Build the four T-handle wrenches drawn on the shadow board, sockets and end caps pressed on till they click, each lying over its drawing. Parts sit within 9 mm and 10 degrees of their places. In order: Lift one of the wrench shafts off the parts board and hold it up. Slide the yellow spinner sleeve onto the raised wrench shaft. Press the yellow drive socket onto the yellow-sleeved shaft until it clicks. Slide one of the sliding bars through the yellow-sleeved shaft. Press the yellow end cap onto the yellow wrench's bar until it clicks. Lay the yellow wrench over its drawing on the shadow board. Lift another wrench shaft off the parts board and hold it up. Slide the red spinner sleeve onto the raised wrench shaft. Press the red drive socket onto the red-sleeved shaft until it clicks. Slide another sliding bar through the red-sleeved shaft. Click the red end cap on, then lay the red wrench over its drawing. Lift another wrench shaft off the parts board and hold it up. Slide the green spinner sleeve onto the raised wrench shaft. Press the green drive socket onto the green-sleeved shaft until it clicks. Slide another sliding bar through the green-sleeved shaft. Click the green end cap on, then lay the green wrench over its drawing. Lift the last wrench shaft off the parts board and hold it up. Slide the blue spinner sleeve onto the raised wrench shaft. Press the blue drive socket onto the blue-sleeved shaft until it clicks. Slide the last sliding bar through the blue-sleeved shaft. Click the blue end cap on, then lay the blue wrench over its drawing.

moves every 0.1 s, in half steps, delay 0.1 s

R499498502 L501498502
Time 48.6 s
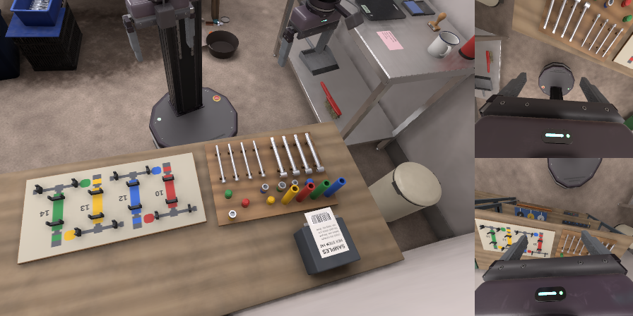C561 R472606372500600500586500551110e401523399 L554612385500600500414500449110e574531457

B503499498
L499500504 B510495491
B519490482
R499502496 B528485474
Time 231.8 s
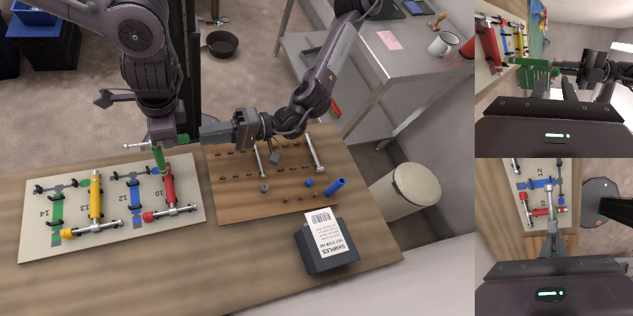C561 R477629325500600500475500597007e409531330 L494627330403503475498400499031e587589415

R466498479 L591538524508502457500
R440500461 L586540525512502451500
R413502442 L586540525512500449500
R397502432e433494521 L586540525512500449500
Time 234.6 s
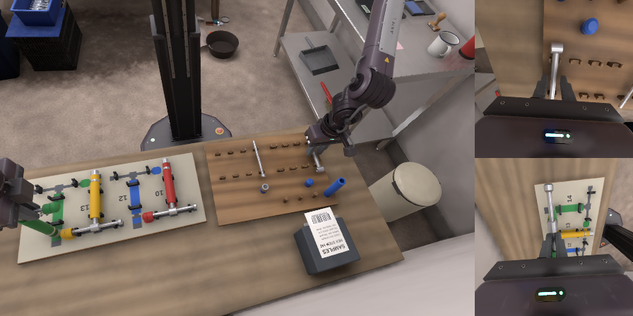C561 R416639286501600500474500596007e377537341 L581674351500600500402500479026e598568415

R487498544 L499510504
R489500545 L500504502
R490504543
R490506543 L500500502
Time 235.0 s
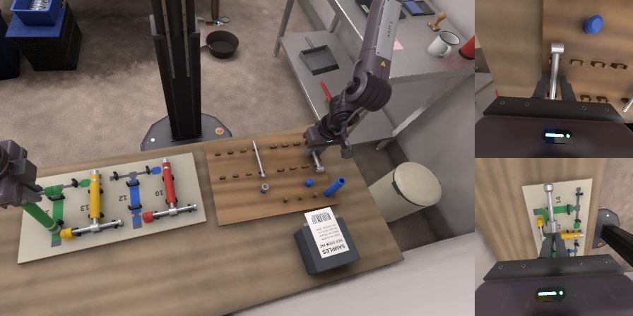C561 R413640296501600500474500596007e370538346 L581676352501600501402501479019e597570414

R490510543
R488516540
R489520538
R489522536
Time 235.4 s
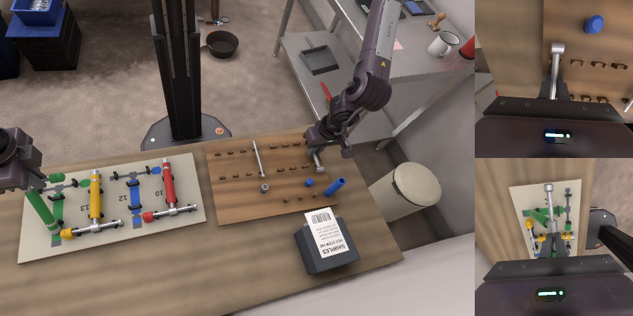C561 R411644304501600500474500596007e364540351 L582676352501600501402501479011e597570414

R493528529
R495534521e495524503
R494538515e498528500
R496540509e506524493
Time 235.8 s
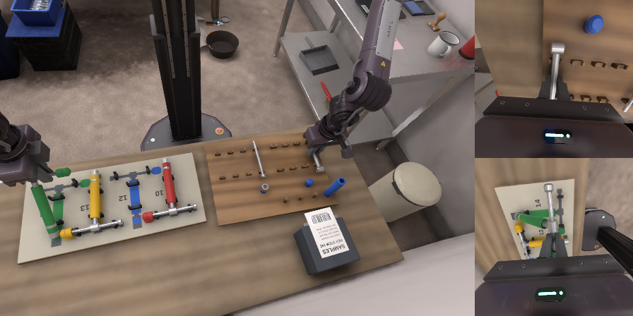C561 R409651310501600501474500597007e362544354 L582676352501600501402501479011e597570414

R499540506 Le499496494
R500540508
R498538510
R495538513
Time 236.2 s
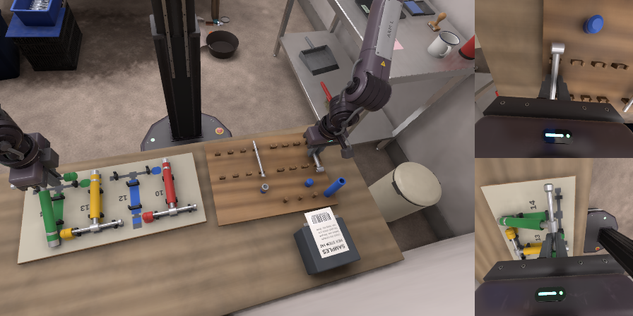C561 R409660311501600501474500596007e363547353 L582676352501600500402501479011e597569414

R495534513
R496530516
R497524514
R497522514
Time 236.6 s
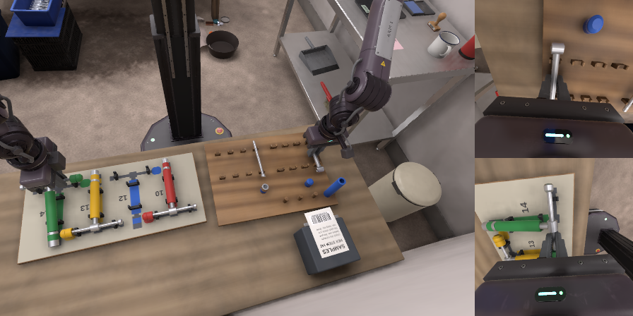C561 R408667314501600500474500596007e364551352 L582676352501600500402501479011e597569414

R498520510498500501500e502518500
R496518507e502518500
R497512503500500500500e505512497
R500508502500500500512
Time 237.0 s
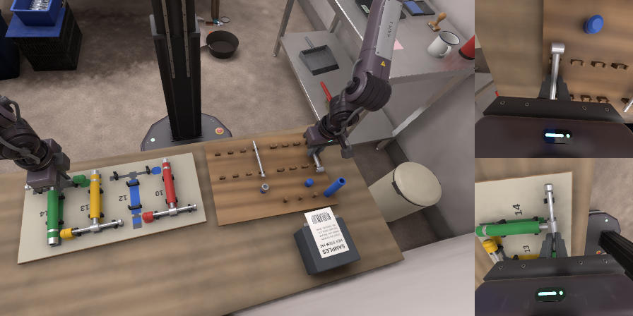C561 R407673315500600500474500596007e364554352 L582676352501600500402501479011e597569414

hold
hold
hold
hold
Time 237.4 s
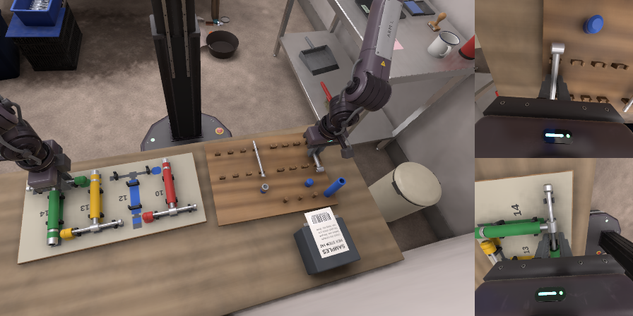C561 R408674316500600500474500596019e364555352 L582676352501600500402501479011e597569414

hold
hold
hold
R500500500
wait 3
R500474502 L498478501500502502500
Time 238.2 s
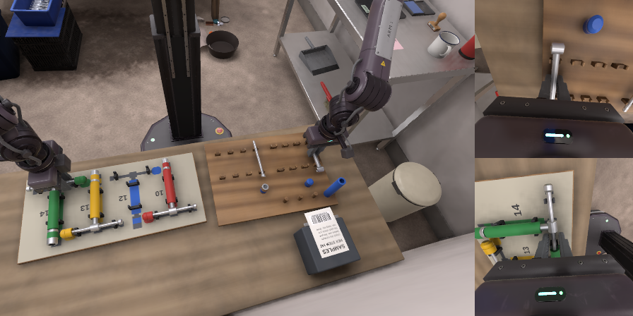C561 R408674315500600500474500596019e364555352 L582676352501600500402501479011e597569414

R500448502 L492456500500506502500
R508434502498496493500 L479448495498516500500
R522432503493490486500 L461452491499528498500
R543446502484484473500 L444454486500540498500
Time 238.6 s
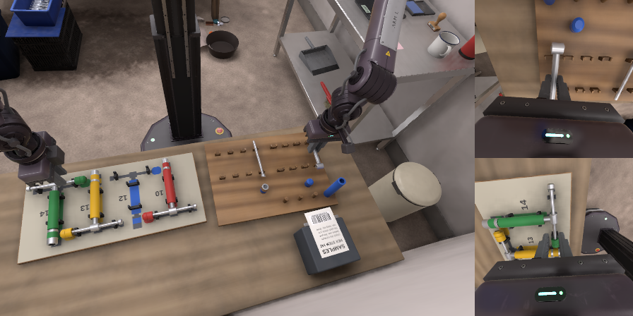C561 R409663315504600498472503596019e360551356 L578667351500600500401500488011e598566415

R562464501478476462515 L434456482502548500500
R571470503474470456500 L431456481500552500500
R578468502472470454500 L431458481500552500500e489490454
R579468505473470452500 L431458481500550500500e487480445
